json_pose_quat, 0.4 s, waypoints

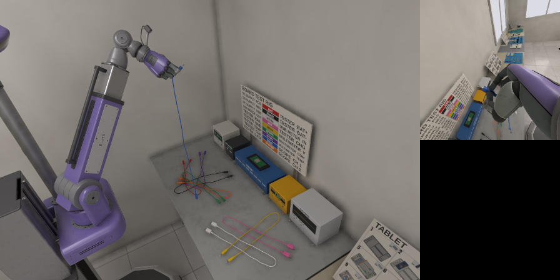R 556 48 738, 75 3 -66, -5 -99 -11, 0, tips 18 38 104, 19 57 104, 7 33 70, -8 29 64, -17 31 56. Base. Camera 167 -891 1098, 37 73 -57, 85 -52 -12
{"arm": {"position": [0.556, 0.048, 0.738], "rotation": [0.039, -0.911, 0.046, -0.408], "gripper": 0.000, "thumb": [0.018, 0.038, 0.104], "index": [0.019, 0.057, 0.104], "middle": [0.007, 0.033, 0.070], "ring": [-0.008, 0.029, 0.064], "little": [-0.017, 0.031, 0.056]}, "base": [0.000, 0.000, 0.000]}

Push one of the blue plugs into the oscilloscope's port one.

{"arm": {"position": [0.550, -0.055, 0.628], "rotation": [-0.011, -0.941, 0.069, -0.331], "thumb": [0.020, 0.059, 0.081], "index": [0.022, 0.041, 0.095], "middle": [0.007, 0.033, 0.069], "ring": [-0.008, 0.029, 0.063], "little": [-0.017, 0.031, 0.058]}}
